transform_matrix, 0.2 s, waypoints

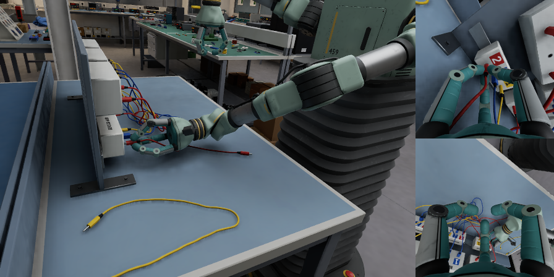R 446 -265 231, 0 0 -100, -1 100 0, 26, tips 0 -21 133, 18 10 133, -19 11 133. L 744 -36 56, 100 0 -9, 9 0 100, 5, tips 0 14 146, 9 -4 146, -7 -4 146. Base. Camera 861 564 384, -42 -79 -46, -90 43 8
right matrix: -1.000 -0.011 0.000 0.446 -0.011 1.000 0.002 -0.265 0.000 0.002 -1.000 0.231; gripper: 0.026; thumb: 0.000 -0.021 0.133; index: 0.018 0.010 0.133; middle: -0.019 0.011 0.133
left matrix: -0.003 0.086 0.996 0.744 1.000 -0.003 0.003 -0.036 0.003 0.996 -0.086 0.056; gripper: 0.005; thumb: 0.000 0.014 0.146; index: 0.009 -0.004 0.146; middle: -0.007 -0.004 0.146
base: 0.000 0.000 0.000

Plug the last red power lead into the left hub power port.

right matrix: -1.000 -0.011 -0.001 0.447 -0.011 1.000 0.002 -0.265 0.001 0.002 -1.000 0.231; thumb: 0.000 -0.022 0.132; middle: -0.018 0.010 0.133
left matrix: -0.013 0.073 0.997 0.748 1.000 -0.002 0.013 -0.035 0.003 0.997 -0.073 0.056; gripper: 0.000; thumb: 0.001 -0.001 0.138; index: -0.003 0.008 0.138; middle: 0.001 0.003 0.141
